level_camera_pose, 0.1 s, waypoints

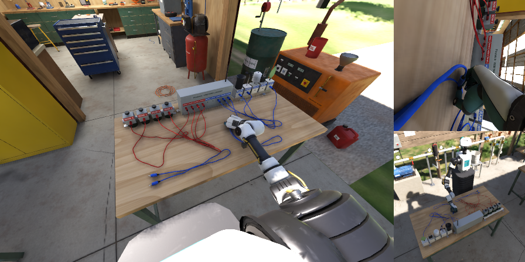R 233 632 610, 26 67 69, -94 0 35, 2, tips 18 35 105, 18 61 106, 7 44 72, -10 40 64, -21 39 58. Base. Head -22 48. Camera 635, 0 75 66, 100 0 0
R558658402526567569406500535002t500500500i500500500m500500500r500500500l500500500 B500500500 E500500

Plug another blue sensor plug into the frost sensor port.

R558658402525567570406499535000t501506497i501494498m500500497r500500497l501501497 E501500
